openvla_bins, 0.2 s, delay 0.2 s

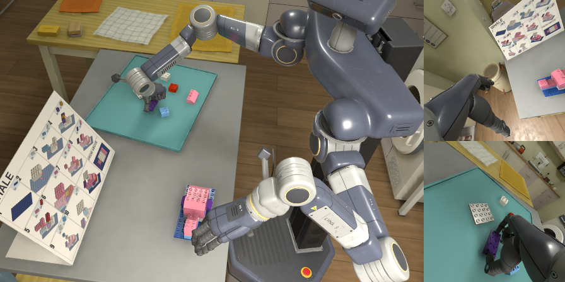R -236 -144 1481, -5 67 74, 30 -70 65, 35, tips 16 13 112, 15 81 113, 6 44 70, -10 41 62, -22 40 57. L 26 208 830, -5 67 74, 99 -7 12, 96, tips 15 12 123, 21 -106 124, 4 -106 125, -13 -107 122, -28 -104 102. Base. Camera 1034, 5 -67 -74

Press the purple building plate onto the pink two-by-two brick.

132 125 111 129 121 121 53 128 129 128 128 127 128 128 128 127 128 128 127 128 128 127 128 128 128 128 128 128 255 128 128 128 128 128 128 128 128 128 128 128 128 128 128 128 128 128 128
